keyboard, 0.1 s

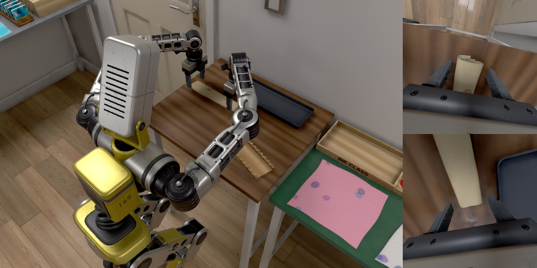R 111 968 1025, -1 100 0, 68 1 74, 72. L -56 969 1174, 0 100 0, 68 0 73, 72. Base. Camera 1004, -2 75 66, 100 3 0

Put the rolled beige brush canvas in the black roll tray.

R> f6 L> f6
